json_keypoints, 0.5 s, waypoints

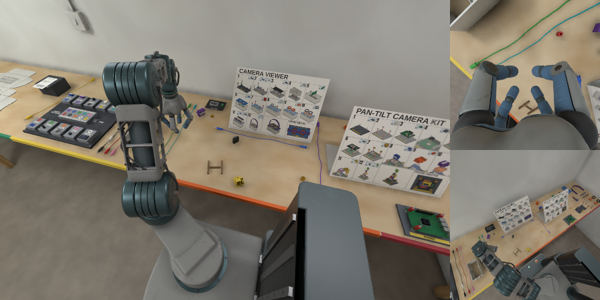R 339 -473 120, 0 0 -100, -97 -26 0, 44, tips 0 -31 157, 32 0 158, 0 32 157, -31 0 157. Base. Head -74 50. Camera -38 89 720, 17 -61 -77, -96 -27 0
{"arm": {"points": [339.0, -473.6, 239.8, 370.0, -464.8, 119.9, 308.2, -481.3, 119.7], "thumb": [0.0, -31.5, 157.4], "index": [31.6, 0.0, 157.8], "middle": [0.0, 31.5, 157.4], "ring": [-31.5, 0.0, 157.4]}, "base": [0.0, 0.0, 0.000], "head": [-1.298, 0.878]}

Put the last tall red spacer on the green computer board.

{"arm": {"points": [337.8, -473.7, 240.2, 368.9, -464.9, 120.3, 307.3, -481.3, 120.1], "thumb": [0.0, -31.5, 157.3], "index": [31.7, 0.0, 157.7], "middle": [0.0, 31.6, 157.4], "ring": [-31.6, 0.0, 157.3]}, "base": [19.8, 0.0, 0.001]}
